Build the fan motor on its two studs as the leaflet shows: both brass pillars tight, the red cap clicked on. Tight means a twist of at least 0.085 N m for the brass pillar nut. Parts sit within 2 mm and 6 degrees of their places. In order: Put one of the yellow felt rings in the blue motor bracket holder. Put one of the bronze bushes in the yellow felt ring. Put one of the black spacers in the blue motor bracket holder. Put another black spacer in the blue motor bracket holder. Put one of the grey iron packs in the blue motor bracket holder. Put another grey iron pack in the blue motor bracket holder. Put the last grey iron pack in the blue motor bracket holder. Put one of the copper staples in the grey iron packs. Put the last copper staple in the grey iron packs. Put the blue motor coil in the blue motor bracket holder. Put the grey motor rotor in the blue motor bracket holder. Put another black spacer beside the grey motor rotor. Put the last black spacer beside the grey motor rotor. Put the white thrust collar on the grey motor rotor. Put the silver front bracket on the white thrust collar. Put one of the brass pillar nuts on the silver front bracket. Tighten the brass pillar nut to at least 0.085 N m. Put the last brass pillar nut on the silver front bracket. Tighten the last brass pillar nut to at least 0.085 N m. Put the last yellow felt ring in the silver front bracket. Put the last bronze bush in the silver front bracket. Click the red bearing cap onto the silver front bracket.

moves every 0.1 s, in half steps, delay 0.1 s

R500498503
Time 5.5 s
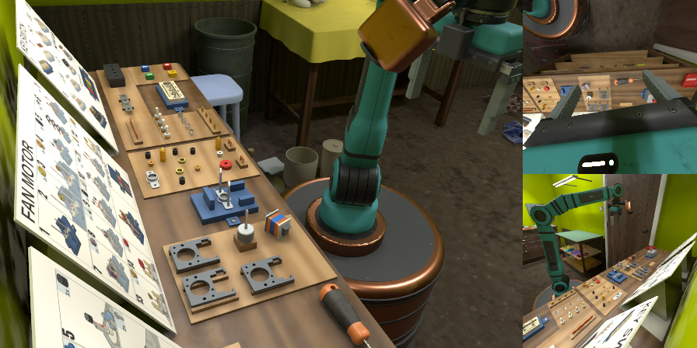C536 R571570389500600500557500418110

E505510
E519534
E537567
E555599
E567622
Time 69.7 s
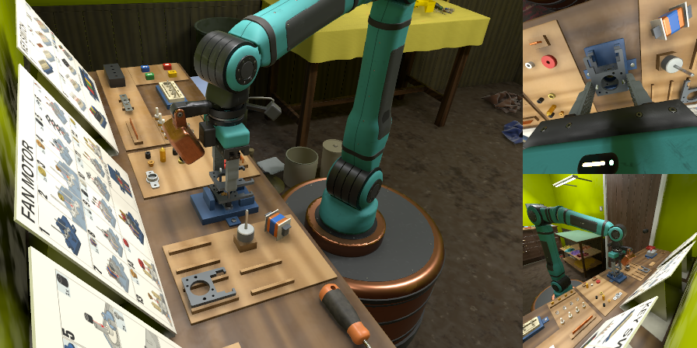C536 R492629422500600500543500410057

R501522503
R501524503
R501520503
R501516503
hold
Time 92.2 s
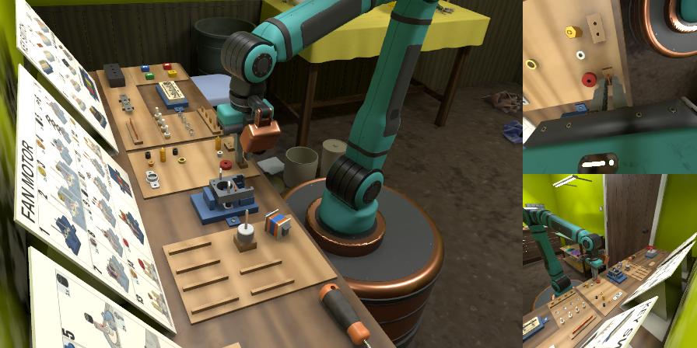C536 R500639457500600500590500543010

R501498503500500500490
hold
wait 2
R502494501
R502484501
R501470498500502500500
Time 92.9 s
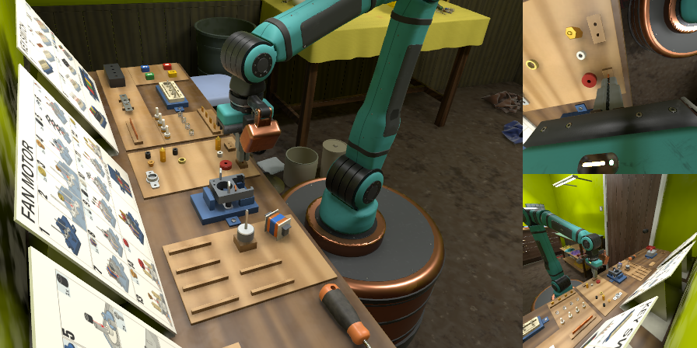C536 R500639457500600500590500543002

R500452496500506500500
R495436487500508500500
R489420471500512500500
R482422446500514500500
R474436422500518500500
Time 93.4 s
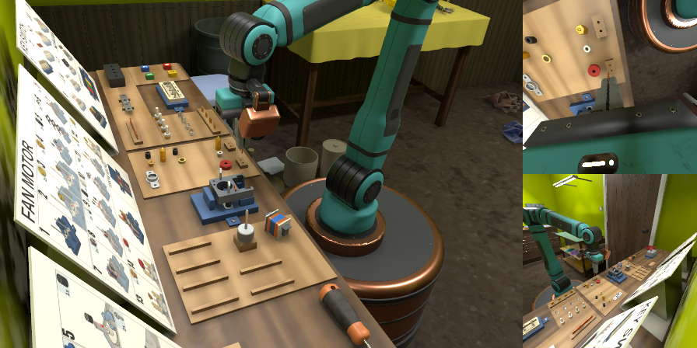C536 R499628454500600500592500538002

R466460404500518500500
R461480393498518499500
R464494396498518499500
R469502410498514499500
R476510432500510500500
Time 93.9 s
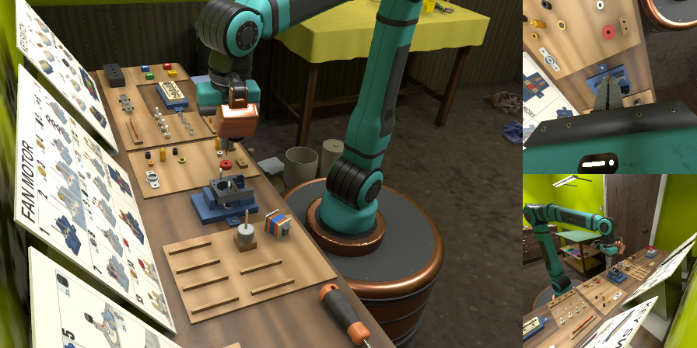C536 R491619433500600500597500525002

R484520453500508502500
R491528474
R497532487498504500500
R499528496498502500500
R500516500
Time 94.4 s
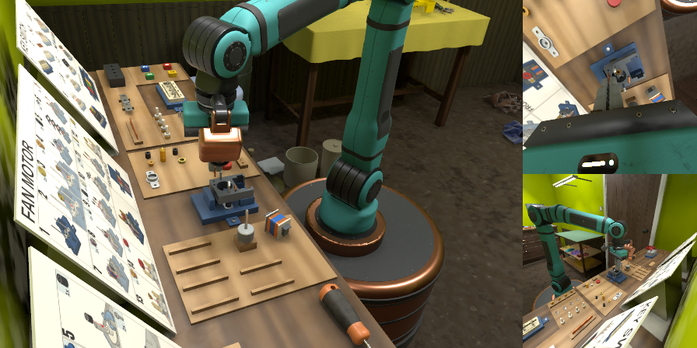C536 R487624423500600500598500519002

hold
hold
hold
R502502502
R502506500500502500500
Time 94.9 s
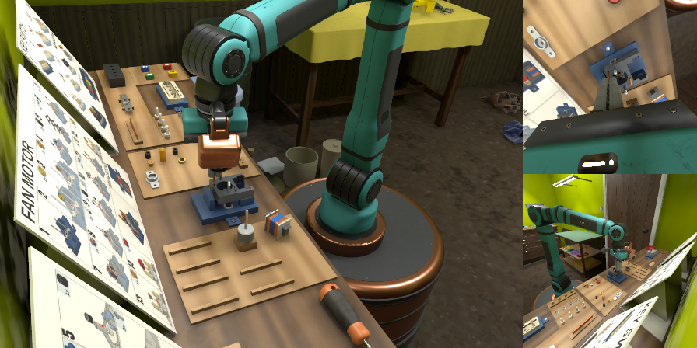C536 R487626422500600500598500518002

R502508500
R500508500
R500506502
R502506502
R502508502
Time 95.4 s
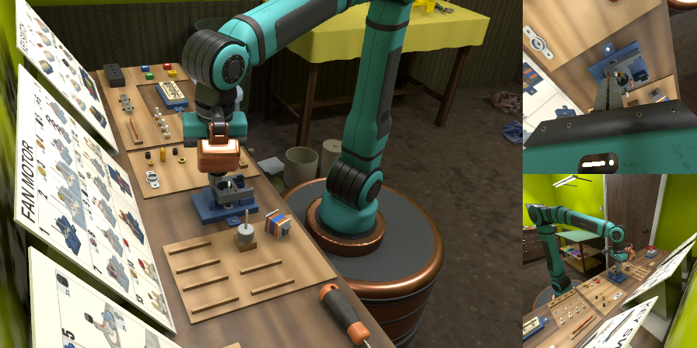C536 R487629422500600500598500517002

R502508502
R500508502
R500508502
R502508500
R502508500
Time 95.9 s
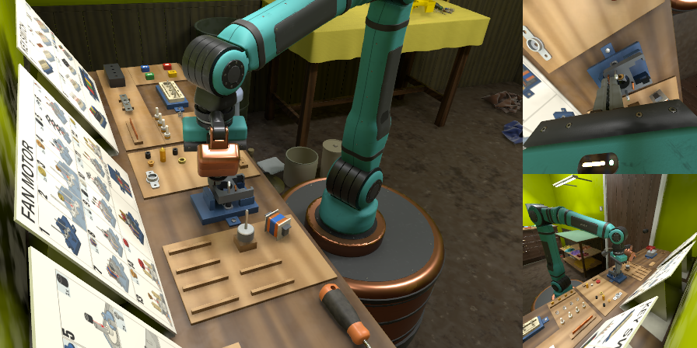C536 R487631422500600500598500517002

hold
hold
hold
R502498502500500500515
R502498502500500500506
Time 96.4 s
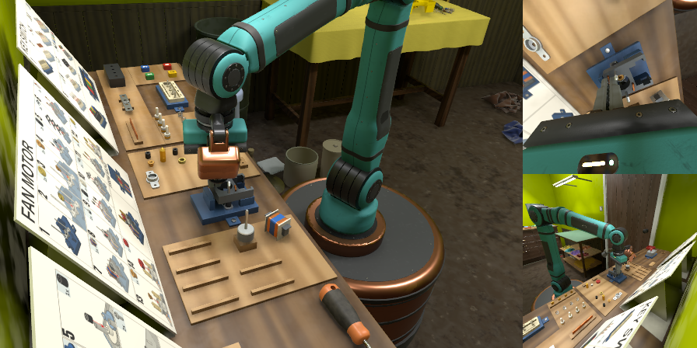C536 R487632422500600500598500517002

R502490502500502500500
R502476502500506500500
R506464499500512500500
R513458494500518500500
R526462485500524500535
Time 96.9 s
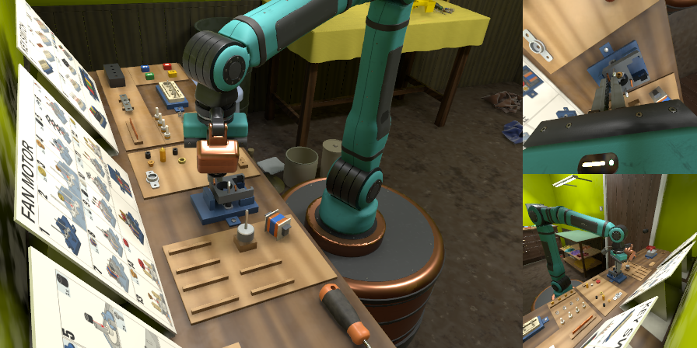C536 R488628422500600500599500513006

R539472478500532500500
R548484471500538500500
R554492467500542500500
R556496467500544500500
R556498467498546500500
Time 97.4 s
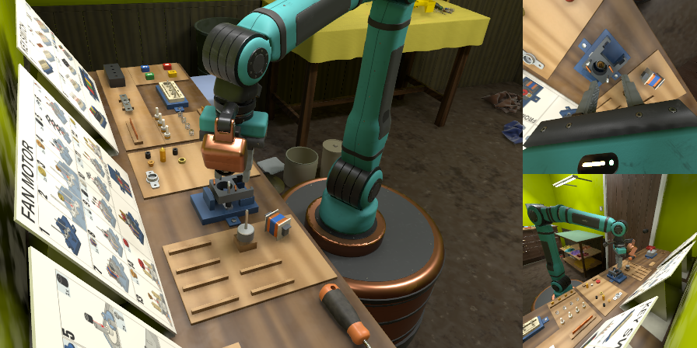C536 R497624416500600500599500485041

R555498469498546500500
R556498468500546500500
R556498467500544500500
R557502466500544500500
R554508469499542498500
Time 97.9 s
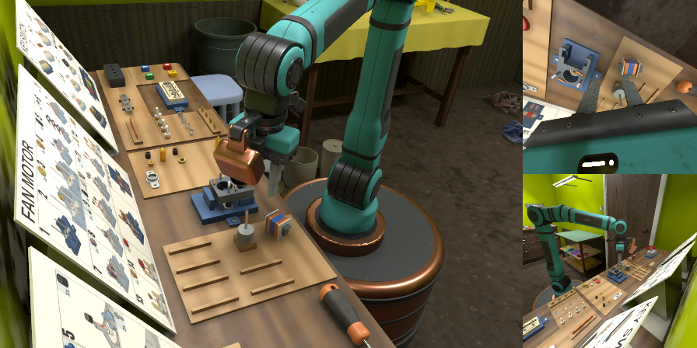C536 R510624408500600501587501451041

R545518474499538498500
R532528482499530498500
R520536489498524501500
R510532496499516501500
hold
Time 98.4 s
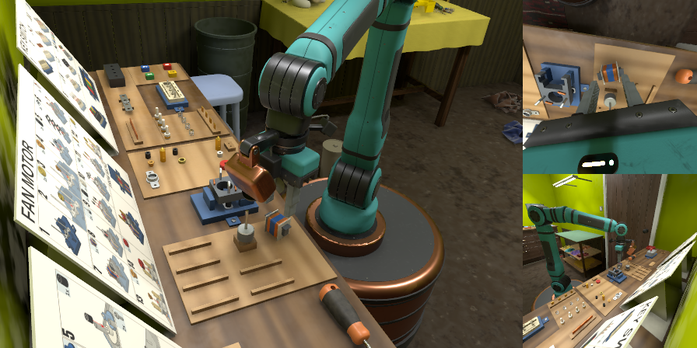C536 R518630403500600500571500430041

hold
R500498503
hold
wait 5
R500504503
R500510503
